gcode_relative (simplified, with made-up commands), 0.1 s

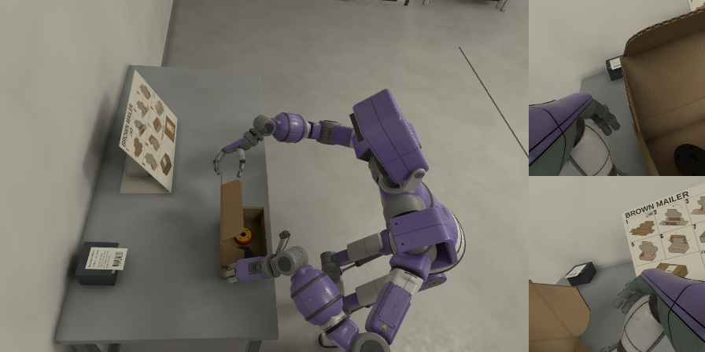R 580 -229 924, 12 78 -61, 99 -15 1, 58, tips 15 10 124, 21 83 125, 4 83 125, -13 84 122. L 531 157 914, 3 -28 -96, -100 -9 0, 67, tips 15 -6 125, 21 -88 126, 4 -88 125, -13 -88 122. Base. Camera 626 708 2054, -12 -63 -77, -99 6 11

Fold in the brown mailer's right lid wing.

T1 G91 G1 X24.3 Y-1.7 Z1.0 A4.7 B-1.0 C-1.1 S58.3
T2 G91 G1 X0.4 Y-8.0 Z-8.5 A0.0 B0.0 C0.0 S67.3
